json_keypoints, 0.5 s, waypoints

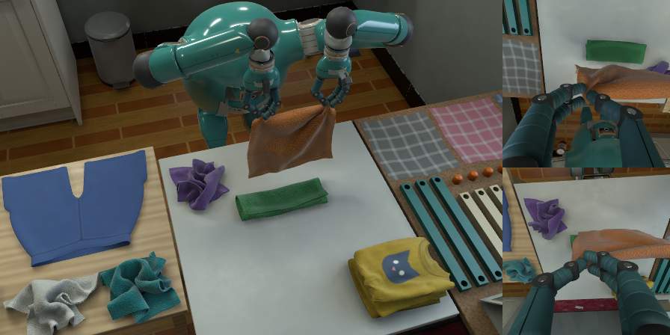R 464 -65 1101, 7 0 -100, 1 100 1, 0, tips 0 -6 144, 12 4 144, -12 9 146. L 465 124 1097, 7 -1 -100, -1 -100 1, 0, tips 0 8 143, 12 -8 145, -12 -8 146. Base. Camera 1285 -354 1993, -58 19 -79, 28 96 2
{"right": {"points": [456.0, -65.2, 1220.9, 464.1, -74.6, 1101.1, 464.2, -54.6, 1101.2], "thumb": [0.0, -6.4, 143.5], "index": [11.5, 4.3, 144.4], "middle": [-11.5, 9.1, 145.9]}, "left": {"points": [456.3, 125.2, 1216.3, 464.5, 114.2, 1096.7, 464.6, 134.2, 1096.5], "thumb": [0.0, 8.4, 143.5], "index": [11.5, -8.3, 145.4], "middle": [-11.5, -8.3, 145.7]}, "base": [0.0, 0.0, 0.000]}

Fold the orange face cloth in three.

{"right": {"points": [459.3, -65.3, 1219.6, 467.1, -74.7, 1099.8, 467.2, -54.7, 1099.9], "thumb": [0.0, -4.4, 142.8], "index": [11.5, 5.3, 144.7], "middle": [-11.5, 5.0, 144.4]}, "left": {"points": [459.7, 125.1, 1215.1, 467.6, 114.1, 1095.4, 467.7, 134.1, 1095.3], "thumb": [0.0, -1.9, 138.7], "index": [11.5, 0.2, 141.7], "middle": [-11.5, -0.4, 142.0]}, "base": [-13.4, 0.0, 0.000]}
